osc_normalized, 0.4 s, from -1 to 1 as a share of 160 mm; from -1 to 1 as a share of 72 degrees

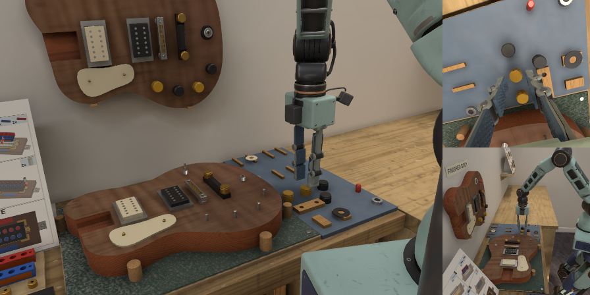R 482 13 61, 0 0 -100, -95 -32 0, 35. Base. Camera -209 281 412, 93 -11 -36, -13 -99 -5

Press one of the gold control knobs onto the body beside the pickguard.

[-0.001, -0.003, -0.016, 0.000, 0.000, 0.000, 0.49, 0.000, 0.000, 0.000]
